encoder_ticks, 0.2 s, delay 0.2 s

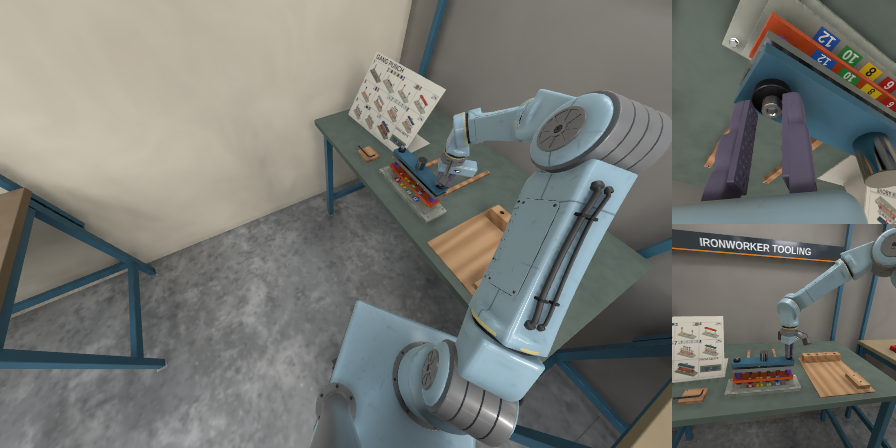R joints 5 43 21 88 -34 62 -1, 624 76 149, -1 0 -100, -9 100 0, 20. Torso joints 581. Camera 5 209 699, 51 20 -84, 36 -93 0
2106,2535,2283,3050,1659,2754,2039,20,581

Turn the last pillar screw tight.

2193,2552,2417,3072,1539,2773,1538,20,582
